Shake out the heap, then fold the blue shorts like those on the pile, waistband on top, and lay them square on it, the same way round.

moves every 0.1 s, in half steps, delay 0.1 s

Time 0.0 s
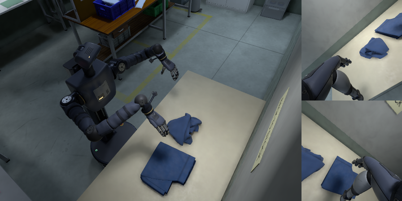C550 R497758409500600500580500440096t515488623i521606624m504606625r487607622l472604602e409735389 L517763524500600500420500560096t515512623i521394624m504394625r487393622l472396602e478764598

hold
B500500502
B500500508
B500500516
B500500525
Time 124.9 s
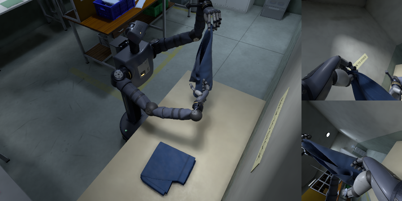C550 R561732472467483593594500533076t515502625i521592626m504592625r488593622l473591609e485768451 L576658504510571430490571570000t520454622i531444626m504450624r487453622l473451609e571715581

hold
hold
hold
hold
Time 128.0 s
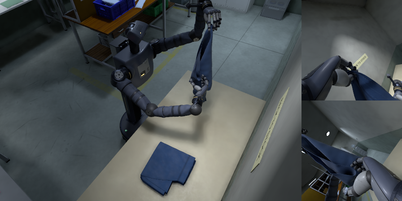C550 R561733483467483593594500534065t515509625i521589626m504589625r488588622l473589609e485774453 L576658504510571430490571570000t520454622i531444626m504450624r487453622l473451609e571715581

R488498519t500496500i500499500m500499500r500501500l500502499
R491498517t500498500r500501500l500502500
R493498513i500499500
R495500510
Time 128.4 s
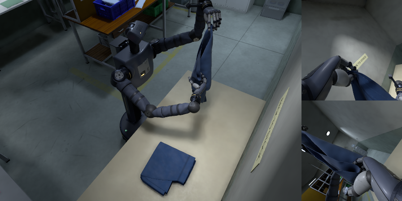C550 R559732487467483593594500534066t515507625i521588626m504588625r488588622l472591609e483777453 L576658504510571430490571570000t520454622i531444626m504450624r487453622l473451609e571715581

R496500506
hold
hold
hold
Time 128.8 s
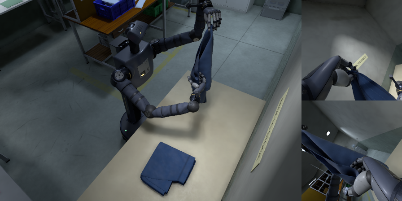C550 R559732488467483593594500534066t515506625i521588626m504588625r488588622l473588609e482778453 L576658504510571430490571570000t520454622i531444626m504450624r487453622l473451609e571715581

hold
hold
hold
hold
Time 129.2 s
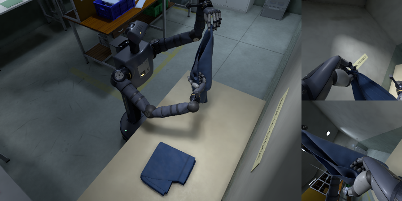C550 R559732488467483593594500534066t515506625i521588626m504588625r488588622l473588609e482778453 L576658504510571430490571570000t520454622i531444626m504450624r487453622l473451609e571715581

hold
hold
hold
hold
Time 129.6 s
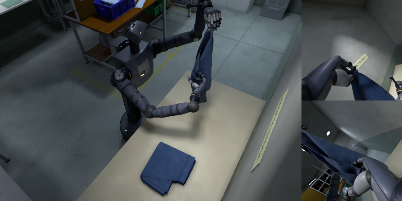C550 R559732488467483593594500534066t515506625i521588626m504588625r488588622l473588609e482778453 L576658504510571430490571570000t520454622i531444626m504450624r487453622l473451609e571715581

hold
hold
hold
hold
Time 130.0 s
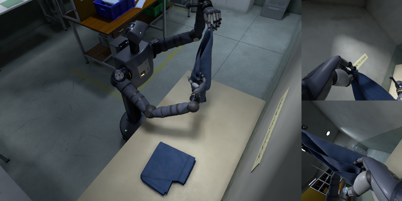C550 R559732488467483593594500534066t515506625i521588626m504588625r488588622l473588609e482778453 L576658504510571430490571570000t520454622i531444626m504450624r487453622l473451609e571715581

hold
hold
hold
hold
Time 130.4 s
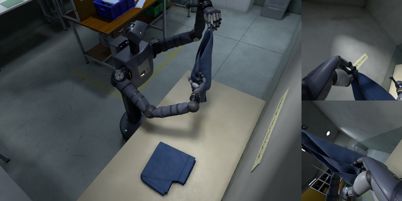C550 R559732488467483593594500534066t515506625i521588626m504588625r488588622l473588609e482778453 L576658504510571430490571570000t520454622i531444626m504450624r487453622l473451609e571715581

hold
hold
hold
hold
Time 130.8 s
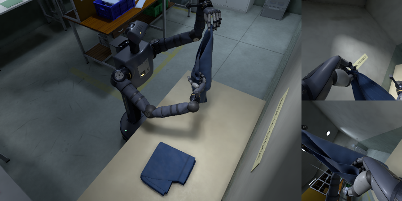C550 R559732488467483593594500534066t515506625i521588626m504588625r488588622l473588609e482778453 L576658504510571430490571570000t520454622i531444626m504450624r487453622l473451609e571715581

hold
hold
hold
hold
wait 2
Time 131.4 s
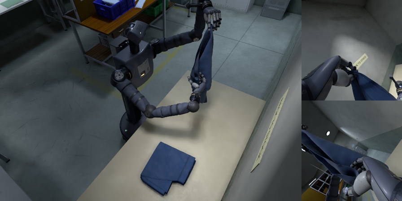C550 R559732488467483593594500534066t515506625i521588626m504588625r488588622l473588609e482778453 L576658504510571430490571570000t520454622i531444626m504450624r487453622l473451609e571715581

hold
hold
hold
hold
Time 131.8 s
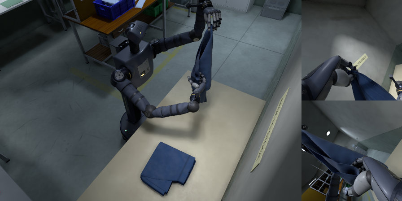C550 R559732488467483593594500534066t515506625i521588626m504588625r488588622l473588609e482778453 L576658504510571430490571570000t520454622i531444626m504450624r487453622l473451609e571715581

hold
hold
hold
hold
Rt500503500i500497500m500495500r500496500l499498500
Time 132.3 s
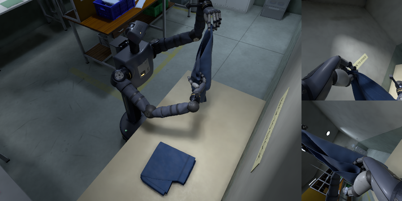C550 R559732488467483593594500534066t515506625i521588626m504588625r488588622l473588609e482778453 L576658504510571430490571570000t520454622i531444626m504450624r487453622l473451609e571715581

Rl499498500
Ri500497500l499499499
Rt500502500i500499500m500499500r500495500l499498499
Rt501510499i500496499m500498499r500495500l499498498
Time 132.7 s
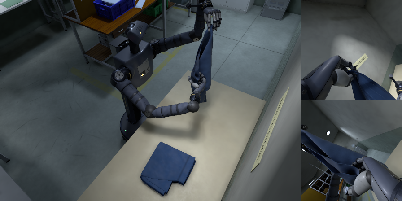C550 R559732488467483593594500534060t515509625i521585626m504583625r488584622l473583611e482778453 L576658504510571430490571570000t520454622i531444626m504450624r487453622l473451609e571715581

Rt500501500i500499500m500499500r500497500l500500498
Rt500509499i500494499m500495499r500496500l500497499
Rt500502500i500498500m500499500l500498500
Rt500512499i500494500m500498500r500497500l500497500
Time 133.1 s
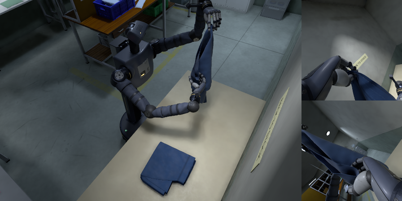C550 R559732488467483593594500534049t515516624i521580625m504580625r488579622l473580609e482778453 L576658504510571430490571570000t520454622i531444626m504450624r487453622l473451609e571715581

Rt500497500i500499500r500502500l500502500
Rt499500500i500496500m500496500r500498500l500498500
Rt500498500i500500501m500501500r500496500l500496500
Rt500507499i500497500m500500501
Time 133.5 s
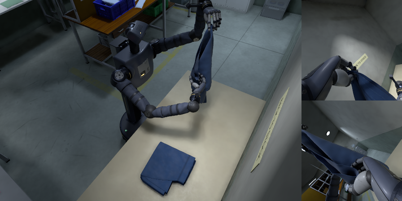C550 R559732488467483593594500534044t515518624i521577625m504578625r488577622l473579609e482778453 L576658504510571430490571570000t520454622i531444626m504450624r487453622l473451609e571715581

Rt500501500i500498500m500497500r500499500l499500500
Rt500503500i500494499m500495500r500497500l500497500
Rt500501501i500496500m500495500
Ri500497500m500495500
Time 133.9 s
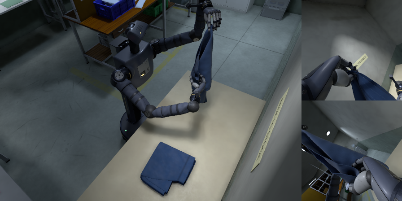C550 R559732488467483593594500534037t515522624i521573625m504575625r488573622l472575609e482778453 L576658504510571430490571570000t520454622i531444626m504450624r487453622l473451609e571715581

Rt500506500i500498500m500498500r500496500l500496500
Rt500501500i500499500m500498500r500500499l499500500
Rt500499500r500501500l500501500
Rt500501500r500496500l500496500
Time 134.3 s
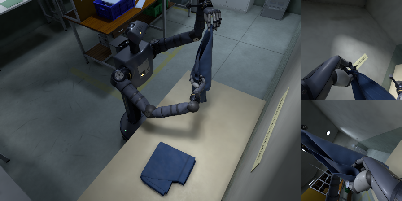C550 R559732488467483593594500534031t515525624i521570625m504572625r488570621l472572609e482778453 L576658504510571430490571570000t520454622i531444626m504450624r487453622l473451609e571715581

Rt501512497i500495499m500497499
Rt502523493i500489497m500495498
Rt500501500i500499500m500499500r500498500l500498500
Rt500503500i500498500m500498500r500498500l500498500
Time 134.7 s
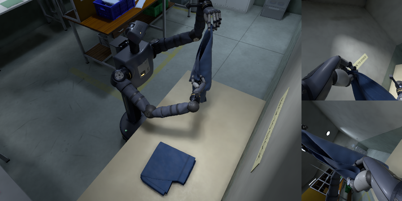C550 R559732488467483593594500534011t516539621i521563623m504568624r488566622l473568609e482778453 L576658504510571430490571570000t520454622i531444626m504450624r487453622l473451609e571715581

Rt501508497i500495499m500496499r500498500l500498500
Rt502522491i499487496m500492498r500498500l500498500
Rt502520491i499488496m500492498r500498500l500497500
Ri500490497r500497500
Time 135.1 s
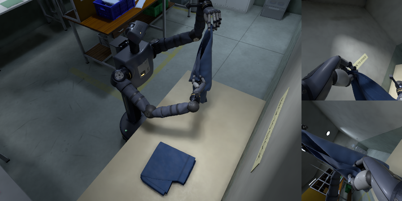C550 R559732488467483593594500534001t516545619i520560623m504562623r488564622l473566609e482778453 L576658504510571430490571570000t520454622i531444626m504450624r487453622l473451609e571715581

Rt502515493i500488496m500496499r500497500l500497500
Rt502515493r500497500l500497500
Rt502515493i499487496m500497500r500497500
Rt502515493i499486496m500496500l500498500
Ri499485495r500498500
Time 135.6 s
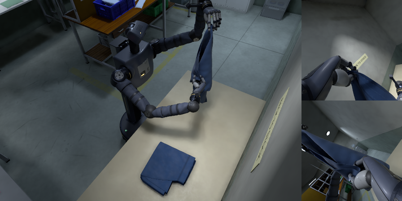C550 R559732488467483593594500534000t516547619i521561624m504559623r488560622l473561609e482778453 L576658504510571430490571570000t520454622i531444626m504450624r487453622l473451609e571715581

Rt502517492i499484495m500496499r500498500l500498500
Rm501495498r500498500l500498500
Rt503518491i500483494r500498500l500498500
Rt503519491r500498500l500498500
